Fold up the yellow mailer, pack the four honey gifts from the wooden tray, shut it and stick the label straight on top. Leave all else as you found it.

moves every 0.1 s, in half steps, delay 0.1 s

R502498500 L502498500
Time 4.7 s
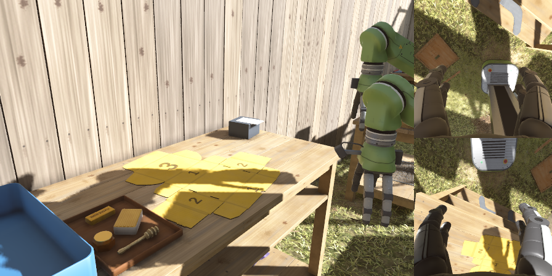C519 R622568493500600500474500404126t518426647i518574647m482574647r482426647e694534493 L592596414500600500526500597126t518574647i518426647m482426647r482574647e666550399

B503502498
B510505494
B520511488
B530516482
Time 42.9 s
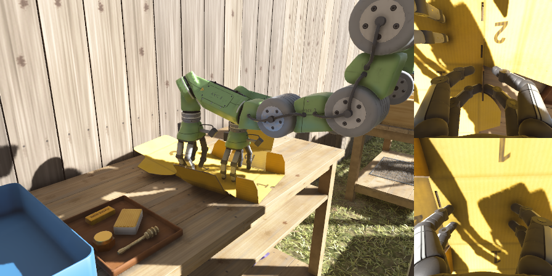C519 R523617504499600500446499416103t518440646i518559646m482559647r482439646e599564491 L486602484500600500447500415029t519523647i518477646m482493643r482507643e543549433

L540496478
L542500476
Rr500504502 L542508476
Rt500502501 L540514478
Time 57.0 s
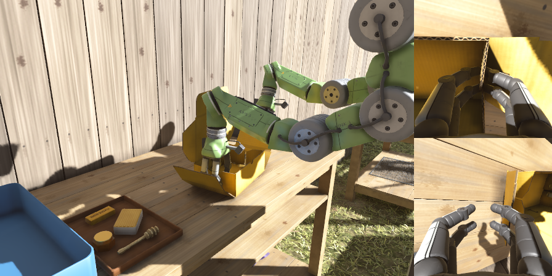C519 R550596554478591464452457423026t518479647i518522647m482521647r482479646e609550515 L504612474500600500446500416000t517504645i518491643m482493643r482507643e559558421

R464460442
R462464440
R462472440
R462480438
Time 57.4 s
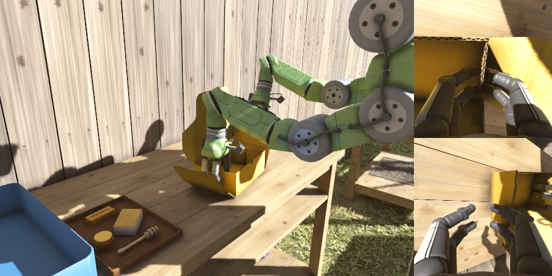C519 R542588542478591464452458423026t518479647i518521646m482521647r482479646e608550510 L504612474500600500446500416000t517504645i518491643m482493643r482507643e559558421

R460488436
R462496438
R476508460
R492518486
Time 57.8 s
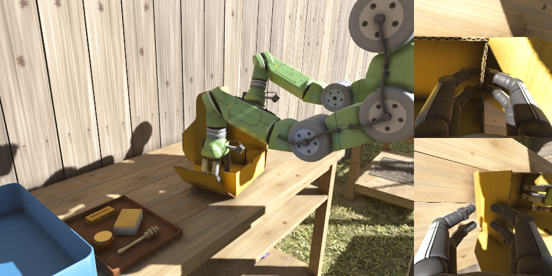C519 R535586529478591464452458423026t518479647i518521646m482521646r482479646e606552506 L504612474500600500446500416000t517504645i518491643m482493643r482507643e559558421

R500532500500500500500m500501500
R502538504502500498500
R500532500504500498500
R496520494506500498500
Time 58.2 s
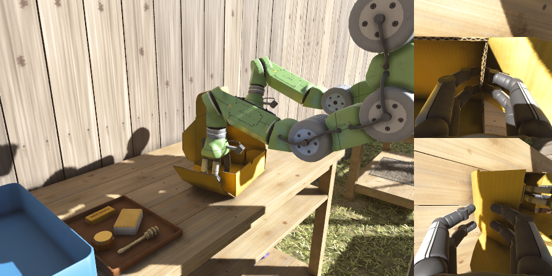C519 R535592529479591465452459423026t518479647i518521646m482521646r482479646e606555505 L504612474500600500446500416000t517504645i518491643m482493643r482507643e559558421

R494514488506500498500
R492510484506500496500i500501501
R490510482506500496500
R488512480508500496500i500502501m500502501
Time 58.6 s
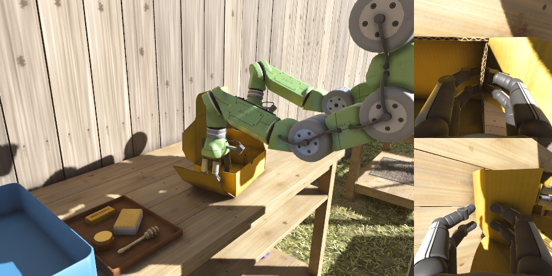C519 R533595527480593468451463421024t518479647i518519646m482519646r482479646e606556504 L504612474500600500446500416000t517504645i518491643m482493643r482507643e559558421

R490516480508500494500
R490520482508500494500i500505502m500505502
R490524484508500494500i500506502
R492524486508500494500i500507502m500506502
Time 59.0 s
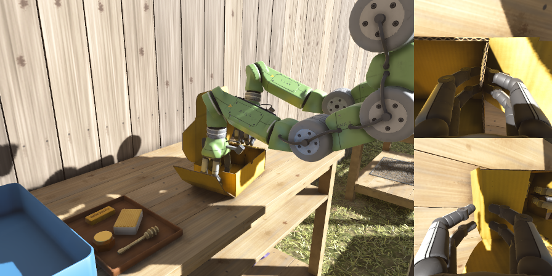C519 R532597525483595473450468419023t518479647i518518646m482519646r482479646e605557502 L504612474500600500446500416000t517504645i518491643m482493643r482507643e559558421

R494524490508500494500i500506502
R498524494510500494500i500505502m500503501
R498524496512500494500
R496524498514500494500i500500501m500500501
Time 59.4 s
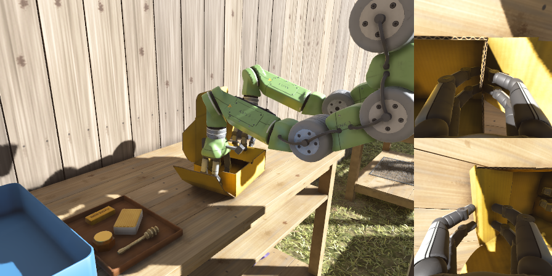C519 R531601523487597479449475418030t518479647i518525648m482524647r482479646e604558500 L504612474500600500447500416000t517504645i518491643m482493643r482507643e559558421

R496526498522504502500i500499500
R498526498532506514500i500498500m500498500
R500526496542506528500i500497499m500497499
R502522496546506536500i500496499m500497499
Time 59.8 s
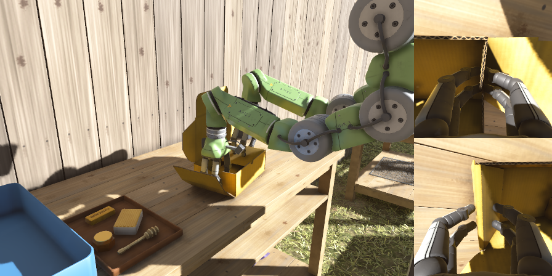C519 R530606523481598497448487416030t518479647i518526648m482524648r482479646e612564494 L504612474500600500447500416000t517504645i518491643m482493643r482507643e559558421

R502522498546504540500i500495499m500497499
R498522500544502542500i500495499
R498522500540502544500i500495499
R498518500532500540500i500495499
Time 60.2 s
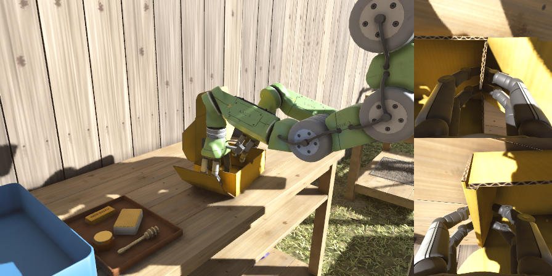C519 R529610523456586527447500415028t518479647i518523647m482521647r482479646e631572485 L504612474500600500447500416000t517504645i518491643m482493643r482507643e559558421

R500510500520500526500
R500504500
R498502500502500504500
hold
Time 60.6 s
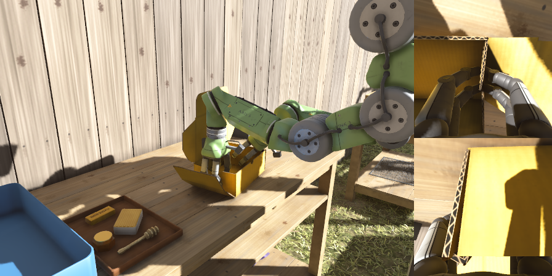C519 R529611524444574536447501415025t518479647i518520646m482521647r482479646e638573483 L504612474500600500447500416000t517504645i518491643m482493643r482507643e559558421

hold
R500502502t500503500i500499500m500497500r500499500
Rt500505500i500500501m500495500
R502502504498500502500t500505500m500495500
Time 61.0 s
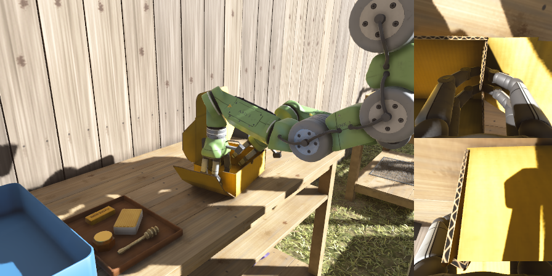C519 R529611524443574536447501415024t518481647i518521647m482519647r482478646e638573483 L504612474500600500447500416000t517504645i518491643m482493643r482507643e559558421

R502500506494500504500t500500499m500495500
R502500506492500504500t500499500m500495500
R502502506492500504500i500499499m500495500
R502502506492500506500t500511497i500484494m500486494r500513496
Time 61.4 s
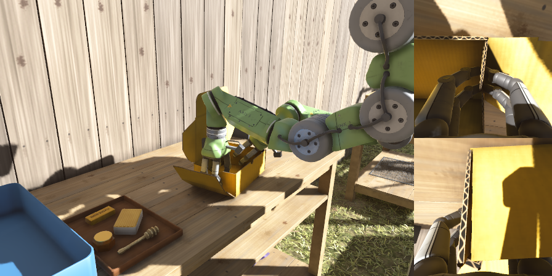C519 R529611524441574533447495415025t518481647i518522647m482516648r482478646e639573483 L504612474500600500447500416000t517504645i518491643m482493643r482507643e559558421

R502500506492500506500t500521491i500470486m500472485r500527488
R502500504t500527486i500463479m500463476r500536481
R500500502i500474485m500469480r500525486
R500500500502500500500t500521489i500476487r500522489
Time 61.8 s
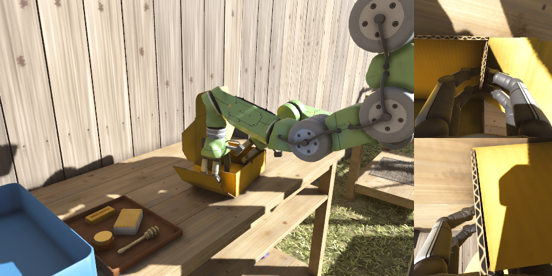C519 R529612525439574530448491415003t518489644i518508642m482510645r482491642e640573482 L504612474500600500446500416000t517504645i518491643m482493643r482507643e559558421

R500500500502500498500
Ri500476486r500522488
Rm500470481
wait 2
L502506498500500500500t501500500i500507498m500506498r500494498
L502502500t500501500i500501500m500501500r500499500
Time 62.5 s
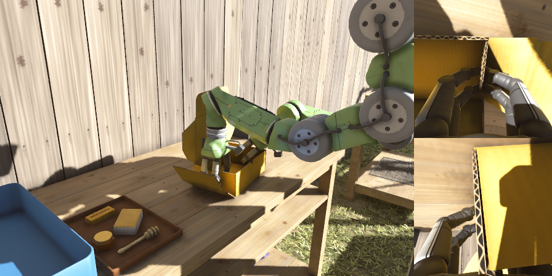C519 R529612525440574530448492415003t518489644i518508642m482510645r482490642e640573482 L504612474500600500447500416000t517504645i518491643m482493643r482507643e559558421

R500500500 L500502500i500499500m500499500r500501500
R500502500 Lt500500499i500498500m500499500r500501500
R502504500 Lt500501500i500497500m500498500r500502500
R502504498 Lt500502500i500497500m500497500r500503500
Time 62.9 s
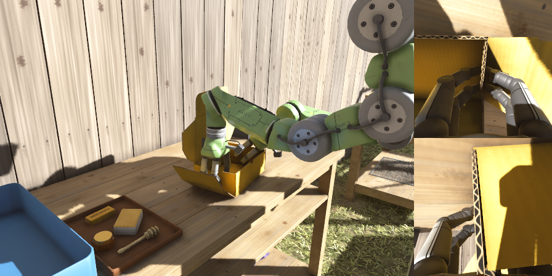C519 R529612526440574530448492415003t518489644i518508642m482509645r482490642e640573482 L503612474500600500446500416001t517506645i518489644m482492644r482509643e559558421

R502506498 Lt500514501i500489502m500489502r500512502
Ri500475485m500471482 L502494500t501513501m500489502
R502508498500502500500 L502470498i500492502r500509502
L500444496t501504500i500497501m500496501r500503501
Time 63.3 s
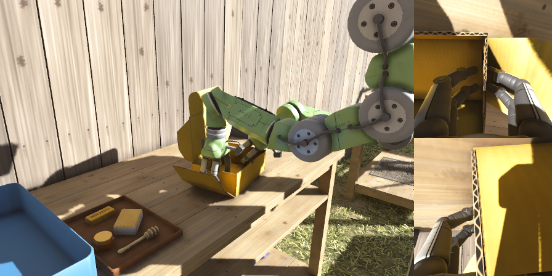C519 R529612526440574531448492415003t518489644i518508642m482509644r482490642e640573482 L504611474500600500446500416022t518519646i518480645m482482645r482519645e559557421

R502508498500500500500 L492422488502500500500i500500501m500498501r500501501
L482414478504500498500t500501500
L462424452510500492500
L442440426516500488500
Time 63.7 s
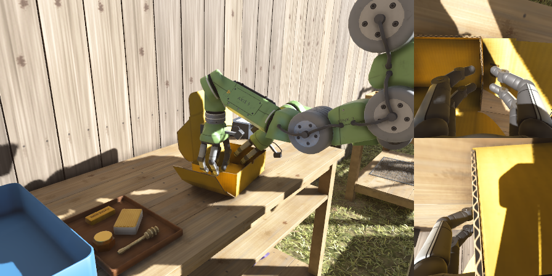C519 R529612526439573531448493415003t518489644i518508642m482509644r482490642e640574482 L501595471500600503446503416026t519521646i518479646m482479646r482521646e557550420

L432454410518498486500
L430464406520498488500
L434482410522500486500
Ri500475485m500471483r500523487 L444502418526500484500
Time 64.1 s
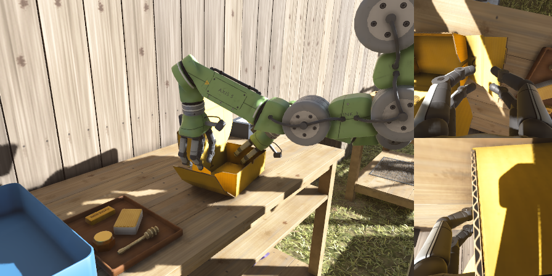C519 R529612525439573531448493415003t518489644i518508642m482509644r482490642e640574482 L487586453510598517448520417026t518521646i518479646m482479646r482521646e548544413

L462530438526500484500
L476550462522500486500
L492556484514500490500
L500546496508500496500
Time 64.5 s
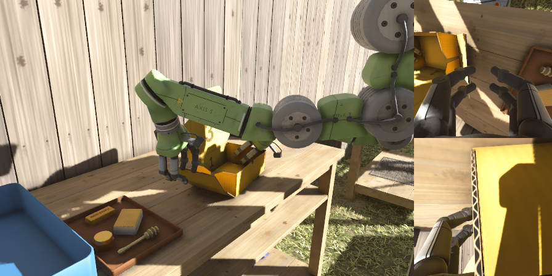C519 R529612525440573531448493415003t518489644i518508642m482509644r482490642e640574482 L480593442522592534451540422026t518521646i518479646m482479646r482521646e542546408

L504526500504500500500
L502508502
Ri500475484m500472484 L502500502
hold
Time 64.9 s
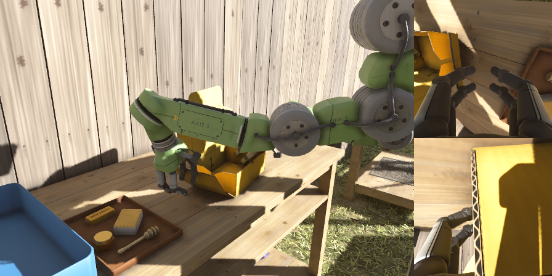C519 R529612525439573531448493415003t518489644i518508642m482509644r482490642e640574482 L480598442522591536452542423026t518521646i518479646m482479646r482521646e542548408

L504498502
L510490516
L520480532
L528468544m500499500
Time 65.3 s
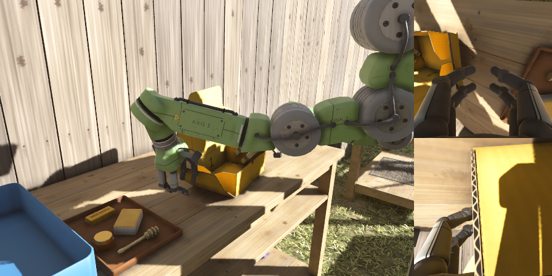C519 R529612525440573531447493415003t518489644i518508642m482509644r482490642e640574482 L481597444522591536452542423026t518521646i518479646m482479646r482521646e543548409

L534460552
L536460556
L538466558
L538472560
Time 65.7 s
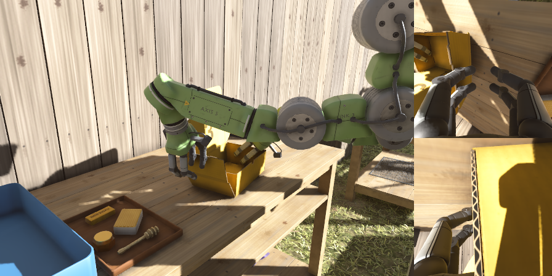C519 R529612525439573531448493415003t518489644i518508642m482509644r482490642e640574482 L488590455522591536452542423026t518521646i518479646m482479646r482521646e548545412

L540478562
L540486562
L538496558
L524508538
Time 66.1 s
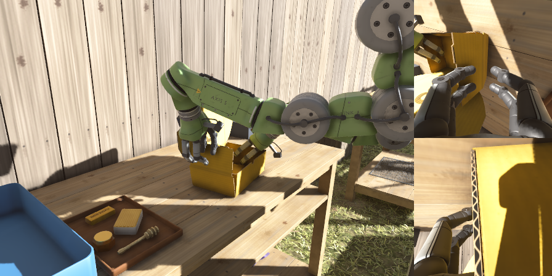C519 R529612525439573531448493415003t518489644i518508642m482509644r482490642e640574482 L496586468522591536452542423025t518521646i518479646m482479646r482521646e551544415

Ri500474484m500473485r500524486 L510520512
L500532498500500500500m500499501
L498538494498500502500
L500532498496500502500
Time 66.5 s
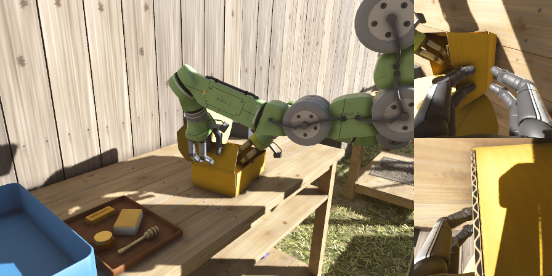C519 R529612525439573531448493415003t518489644i518508642m482509645r482490642e640574482 L498591471522591535452542423025t518521646i518479646m482479646r482521646e552547415

L504520504496500502500
L508510510496500504500
L510508514496500504500
L512510516494500504500
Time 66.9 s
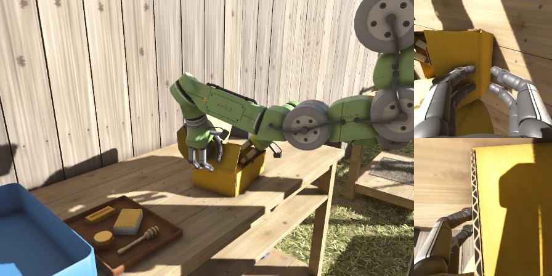C519 R529612525439573531447493415003t518489644i518508642m482509645r482490642e640574482 L498594472520592533451539422025t518521646i518480646m482480646r482521646e553549416

L512512518492500504500m500497501
L514516518490500504500i500497501
L512520516490500504500i500496502m500495502
L510522514492500506500m500493502
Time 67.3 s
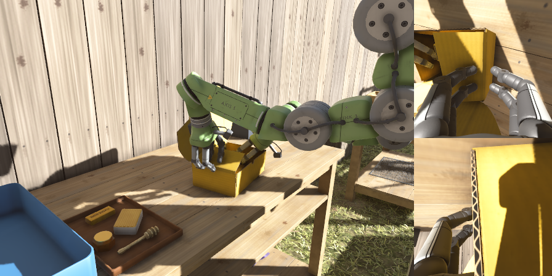C519 R529612525439573531447493415003t518489644i518508642m482509645r482490642e640574482 L500596475517594528450533420023t518521646i518481645m482483645r482521646e554550418

L510524512492500506500i500496502
L508522508490500504500m500494502
L504520504490500506500m500499500
L500520502490500508500m500502499
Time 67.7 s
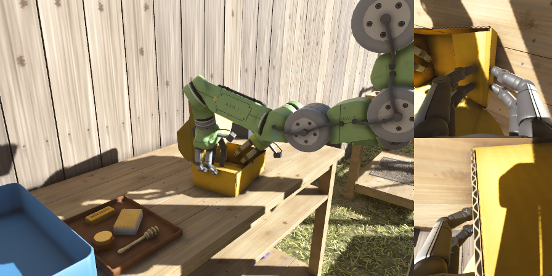C519 R529612525439573531447493415003t518489644i518508642m482509645r482490642e640574482 L502601477514597522449526418027t518521646i518477647m482476648r482521646e555551419

L500522502490500510500m500503499
Ri500474483m500474486 L502522504494496522500i500501500
L504524504500494536500m500502500
L506526502506494548500
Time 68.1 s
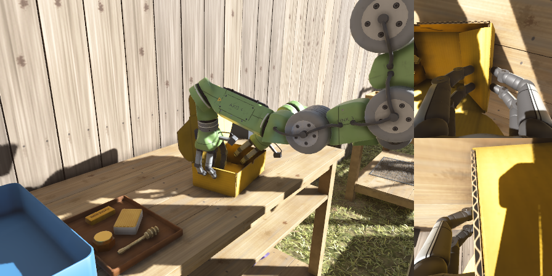C519 R529612525439573531447493415003t518489644i518508642m482509645r482490642e640574482 L501604478502598518448516416029t518521646i518476647m482478647r482521646e560556418

L506524500512494556500i500503500r500500501
L504524500516496560500t500499500i500503499
L502522500518498558500i500504499
L500522500520498554500r500499500
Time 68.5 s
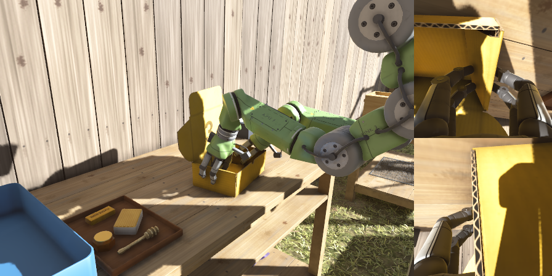C519 R529612525439573531448493415003t518489644i518508642m482509645r482490642e640574482 L501609478465590525447503415029t518522647i518477647m482479647r482522647e576565405

L500520500520500548500i500504499
L500512500514500532500
Lt500499500
Lr500498499
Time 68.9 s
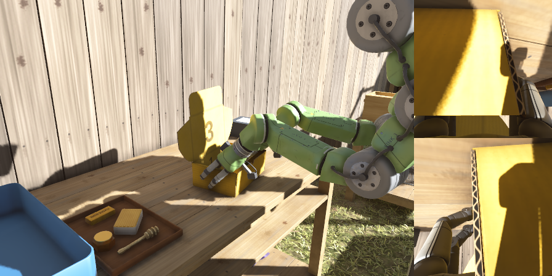C519 R529612525439573531447493415003t518489644i518508642m482509645r482490642e640574482 L500611479442574534447498415027t518522647i518478646m482479647r482522647e583568396

L500502500
Li500501500m500503500
Li500500501m500505500
L498502498502500500500m500505500r500499500
L498502496504500498500m500505500
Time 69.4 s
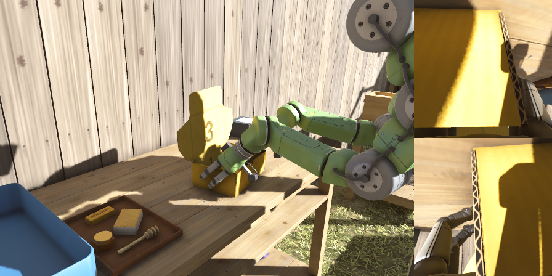C519 R529612525439573531447493415003t518489644i518508642m482509645r482490642e640574482 L500611479442574534447498415027t518522647i518478647m482482647r482522647e584568396

L496500496506500496500m500505500
L496500494508500496500i500501499m500505500
L496500494508500496500t500495499i500510497m500508497r500492498
L496500494508500496500t500484494i500525490m500523489r500477491
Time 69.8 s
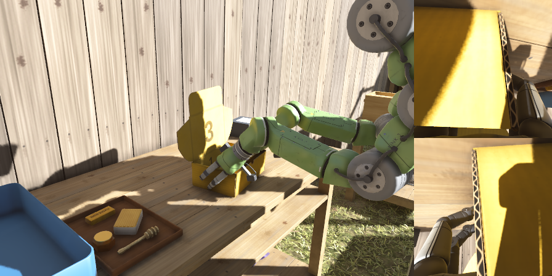C519 R529612525439573531447493415003t518489644i518508642m482509645r482491642e640574482 L500612478444574538447504415028t518521647i518477647m482484648r482521647e585568395

Rt500520490i500473482m500474487r500524485 L496500494508500496500t500476489i500537482m500535479r500466482
L498500494t500475488i500538480m500537477r500466481
Li500533482
L500498500500500500500t500482491i500522487m500529482r500474486
